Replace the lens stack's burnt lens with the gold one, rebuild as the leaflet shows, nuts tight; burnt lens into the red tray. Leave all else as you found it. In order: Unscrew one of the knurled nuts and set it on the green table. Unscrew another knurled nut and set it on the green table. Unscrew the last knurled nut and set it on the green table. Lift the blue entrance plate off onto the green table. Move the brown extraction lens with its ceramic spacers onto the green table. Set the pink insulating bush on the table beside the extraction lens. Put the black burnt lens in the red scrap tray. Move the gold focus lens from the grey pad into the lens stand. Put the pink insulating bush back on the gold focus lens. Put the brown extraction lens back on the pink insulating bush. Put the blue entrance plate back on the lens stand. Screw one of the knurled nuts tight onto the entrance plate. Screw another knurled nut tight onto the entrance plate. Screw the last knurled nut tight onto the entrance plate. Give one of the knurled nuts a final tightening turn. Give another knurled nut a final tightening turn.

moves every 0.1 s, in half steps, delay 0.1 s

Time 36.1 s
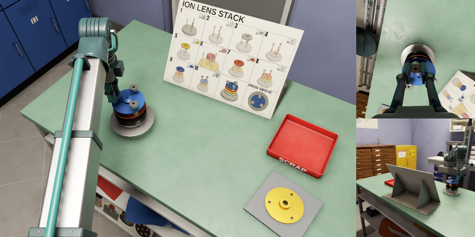C552 R450677412500600500501500600024e450626388

R500500500500360500500
R500498500500396500500
R500496500
R500494500
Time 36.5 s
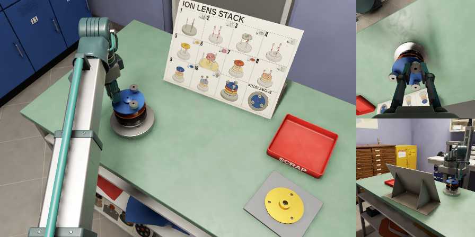C552 R450677412500600500437500577024e450626388

hold
hold
hold
R500482500
R501460499500504500500
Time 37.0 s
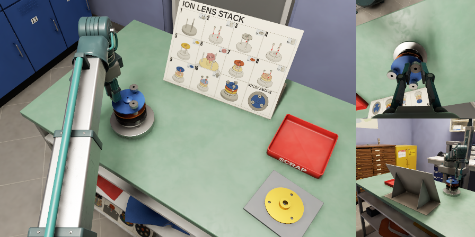C552 R450676412500600500432500573024e450625388

R511434494500522500500
R527420490500546500500
R552424482500566500500
R576438475500578500500
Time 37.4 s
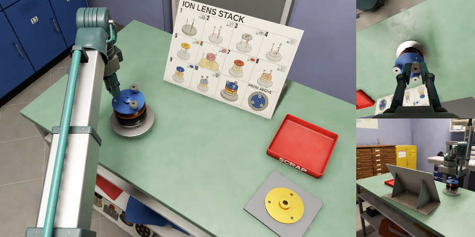C552 R451668411500600500439500580024e451618387

R593464466500584500500
R605486464500586500500
R606510462500588500500
R605530464499588499500
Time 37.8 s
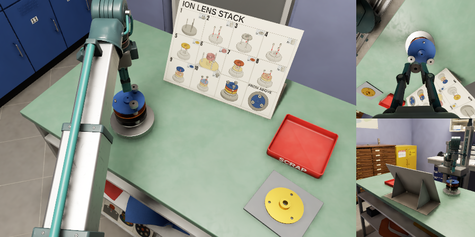C552 R465661407500600500479500598024e463611383

R596552466499588499500
R588566469499586499500
R576580472500586500500
R567592476500586500500
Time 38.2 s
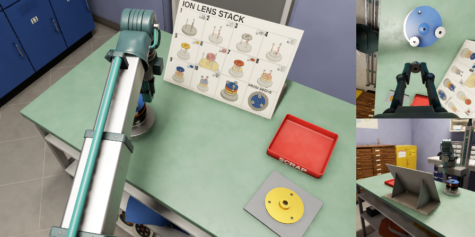C552 R480667401500600500527500596024e476617378

R554600480500586500500
R541608485500586500500
R530610490500586497500
R521612493500584497500
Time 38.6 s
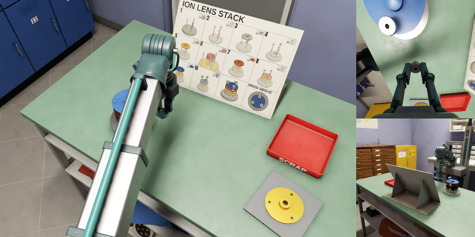C552 R490683398499600500568501573024e485631374

R513604496500568500500
R506592497500550500500
R501570499
R499550499500514500500
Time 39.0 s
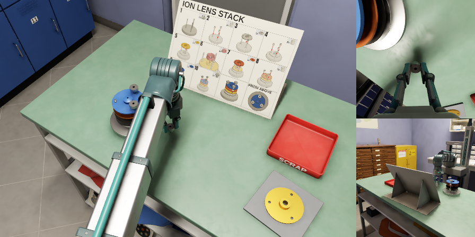C552 R493700397500600500591500540024e487645373

R500528500
R500514500
hold
hold
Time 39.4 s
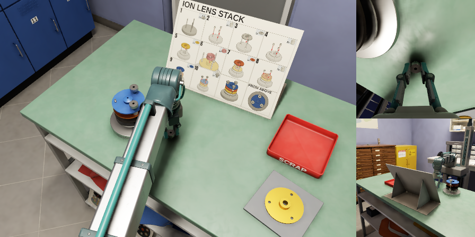C552 R493706397500600500594500535024e487651373

R500502500500500500513
hold
hold
hold
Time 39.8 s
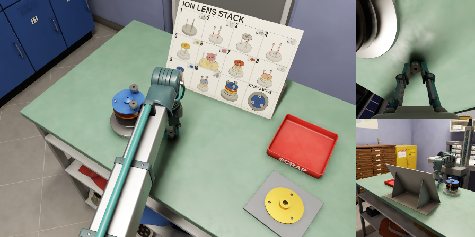C552 R493706397500600500594500535029e487651373

hold
hold
R500482500500502500500
R500464500500506500500
R499444501500526500500
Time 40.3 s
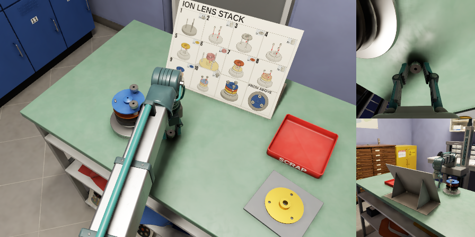C552 R493706397500600500594500534037e487651373

R497432500500550500500
R496426501500570500500
R493420501500580500500
R489418503500584500500
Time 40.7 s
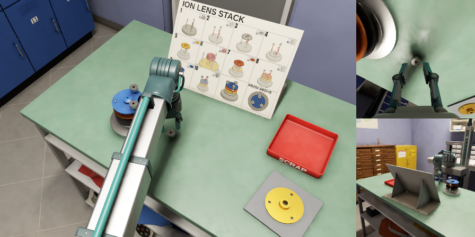C552 R492696397500600500599500514037e486642373

R484416504500584500500
R480418506500584500500
R476420507500586500500
R467424510500586500500
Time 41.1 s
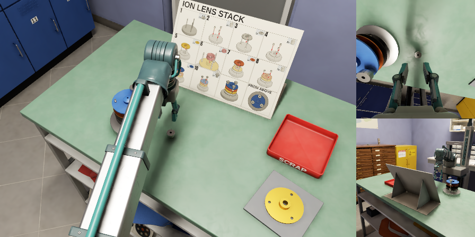C552 R490683398500600500595500468037e485631374

R458430511500586500500
R446440514500586500500
R436450515499586501500
R429466520499586501500
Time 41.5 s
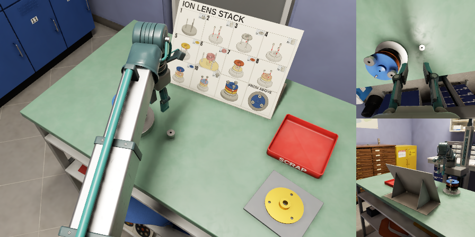C552 R484671399500600500570500429037e479621376

R425482521500584500500
R425500521500582500500
R431514518500576500500
R448522515501560501500
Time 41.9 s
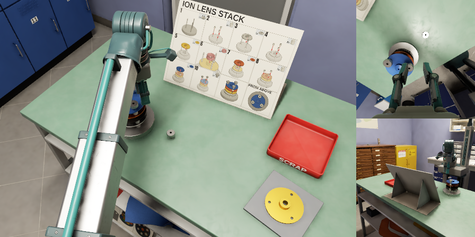C552 R473667403500600500530500405037e469617379

R465526510501542501500
R482520504500524500500
hold
R497504500500504500500
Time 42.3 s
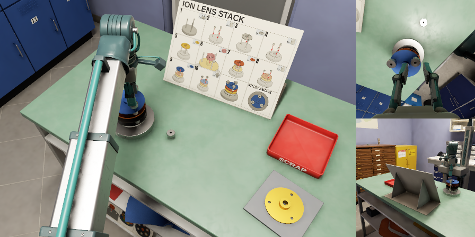C552 R466671404500600500503500400037e463620380

hold
hold
R501518501500500500497
R501534501
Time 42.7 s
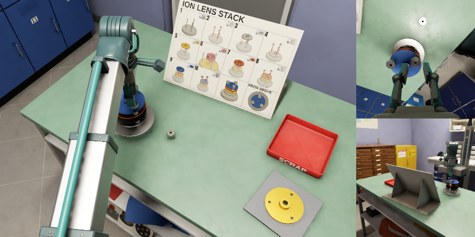C552 R465671404500600500501500400037e463621380

R501542501
R500538500
R500524500
hold
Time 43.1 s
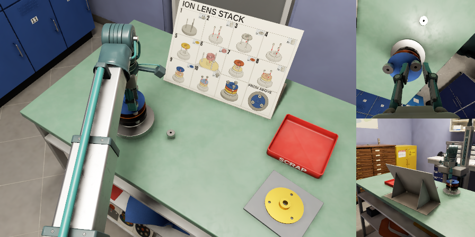C552 R465677405500600500501500400034e463625380

hold
R500502500500500500466
hold
hold
